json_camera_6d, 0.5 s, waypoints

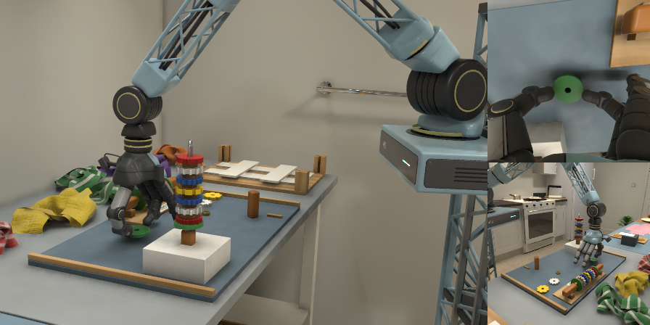R -235 146 1266, -4 97 22, 47 -17 86, 47, tips 0 -37 161, 30 109 169, 0 33 161, -30 109 169. Camera 1243, 4 -98 -22
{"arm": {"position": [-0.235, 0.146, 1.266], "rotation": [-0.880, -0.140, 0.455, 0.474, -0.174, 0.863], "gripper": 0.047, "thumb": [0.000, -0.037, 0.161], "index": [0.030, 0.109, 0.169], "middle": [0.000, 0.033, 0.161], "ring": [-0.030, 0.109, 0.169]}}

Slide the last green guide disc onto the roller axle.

{"arm": {"position": [-0.204, 0.065, 1.217], "rotation": [-0.909, -0.124, 0.398, 0.415, -0.182, 0.891], "gripper": 0.031, "thumb": [0.000, -0.032, 0.158], "index": [0.030, 0.100, 0.174], "middle": [0.000, 0.023, 0.158], "ring": [-0.030, 0.096, 0.176]}}
